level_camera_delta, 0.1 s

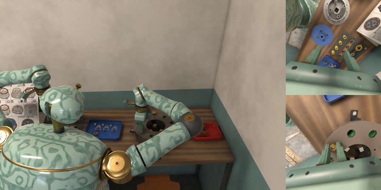R 8 879 1032, 0 100 0, 19 0 98, 18. L -434 786 1026, 0 100 0, -41 0 91, 66. Base. Camera 991, 1 55 84, 100 -2 0

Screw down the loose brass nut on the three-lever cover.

R499500501500557500482 L500500500 B500500500
